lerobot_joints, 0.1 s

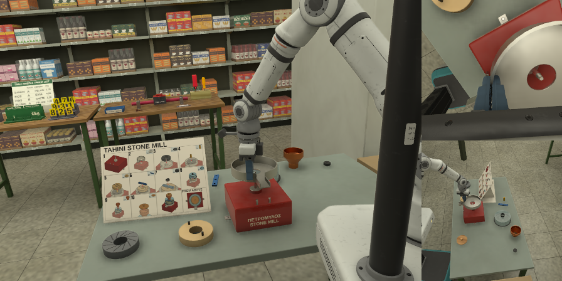R joints -47 34 110 1 37 -35, 403 370 194, -1 1 -100, 99 -17 -1, 2. Torso joints 589. Base. Camera -552 388 648, 94 10 -32, 8 -99 -8
{"j1.pos": -46.8, "j2.pos": 33.5, "j3.pos": 109.7, "j4.pos": 1.1, "j5.pos": 36.7, "j6.pos": -34.6, "grip.pos": 1, "t1.pos": 588.9, "forward.pos": 0.0, "left.pos": 0.0, "turn_left.pos": 0.0}

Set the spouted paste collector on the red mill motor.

{"j1.pos": -47.0, "j2.pos": 36.7, "j3.pos": 110.2, "j4.pos": 0.3, "j5.pos": 32.7, "j6.pos": -33.4, "grip.pos": 0, "t1.pos": 589.1, "forward.pos": 0.0, "left.pos": 0.0, "turn_left.pos": 0.0}
